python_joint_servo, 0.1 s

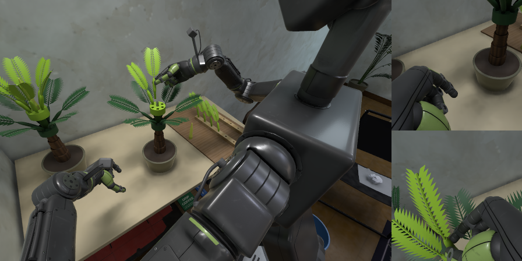R joints 51 30 -38 125 40 -82 125, 502 -25 410, 27 88 -38, 83 -42 -38, 0, tips 15 35 124, 16 56 126, 7 45 63, -10 43 56, -22 42 51. L joints 21 75 -34 111 105 -47 -4, 396 253 208, -23 -45 -87, -88 47 -1, 40, tips 15 -9 124, 15 -85 125, 7 -43 74, -10 -40 66, -21 -39 59. Torso joints 448. Base. Camera 28 416 745, 40 -64 -66, -80 -60 9
right.servo_j([0.898, 0.525, -0.661, 2.175, 0.704, -1.431, 2.178])
right.gripper.move(0.000)
right.move_thumb(0.015, 0.035, 0.124)
right.move_index(0.016, 0.056, 0.126)
right.move_middle(0.007, 0.045, 0.063)
right.move_ring(-0.010, 0.043, 0.056)
right.move_little(-0.022, 0.042, 0.051)
left.servo_j([0.372, 1.309, -0.593, 1.936, 1.833, -0.823, -0.064])
left.gripper.move(0.040)
left.move_thumb(0.015, -0.009, 0.124)
left.move_index(0.015, -0.085, 0.125)
left.move_middle(0.007, -0.043, 0.074)
left.move_ring(-0.010, -0.040, 0.066)
left.move_little(-0.021, -0.039, 0.059)
torso.move(0.448)
base.move(0.000, 0.000, 0.000)

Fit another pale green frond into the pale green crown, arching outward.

right.servo_j([0.886, 0.528, -0.664, 2.211, 0.687, -1.453, 2.203])
right.move_thumb(0.017, 0.049, 0.120)
right.move_index(0.018, 0.042, 0.121)
right.move_ring(-0.011, 0.042, 0.056)
right.move_little(-0.021, 0.041, 0.051)
left.move_thumb(0.015, -0.008, 0.124)
